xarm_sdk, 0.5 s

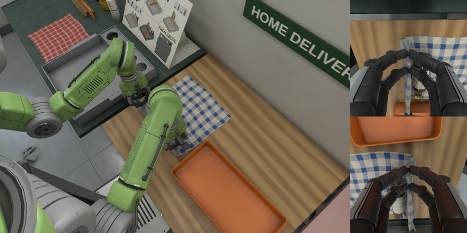R 350 -38 103, -1 0 -100, -100 -2 1, 0, tips 18 -7 147, 18 8 147, -18 7 147, -18 -7 148. L 343 178 103, 0 0 -100, 100 1 0, 0, tips 18 6 145, 18 -9 145, -18 -6 147, -18 8 147. Base. Camera 241 -310 840, 20 42 -89, 82 -57 -8
right.set_servo_cartesian([350.2, -37.7, 103.2, 179.5, 0.2, -88.7])
right.set_gripper_position(0)
right.move_thumb(18.4, -6.7, 147.1)
right.move_index(18.4, 7.8, 146.8)
right.move_middle(-18.4, 7.0, 147.0)
right.move_ring(-18.4, -7.4, 147.6)
left.set_servo_cartesian([343.4, 177.8, 103.1, -179.7, 0.0, 90.7])
left.set_gripper_position(0)
left.move_thumb(18.3, 5.6, 145.2)
left.move_index(18.4, -8.6, 145.0)
left.move_middle(-18.4, -6.1, 146.6)
left.move_ring(-18.4, 7.7, 146.6)
base.move(0.0, 0.0, 0.0)

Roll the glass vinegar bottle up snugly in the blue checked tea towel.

right.set_servo_cartesian([430.7, -34.7, 77.4, 179.8, 0.1, -88.7])
right.move_thumb(18.4, 22.0, 129.1)
right.move_index(18.4, -30.1, 121.1)
right.move_middle(-18.4, -31.8, 120.2)
right.move_ring(-18.4, 32.8, 119.5)
left.set_servo_cartesian([425.5, 180.3, 77.6, -179.9, 0.0, 90.7])
left.move_thumb(18.3, -17.8, 130.7)
left.move_index(18.4, 24.9, 123.5)
left.move_middle(-18.4, 31.2, 120.2)
left.move_ring(-18.4, -30.3, 120.4)
base.move(0.1, 0.0, 0.0)
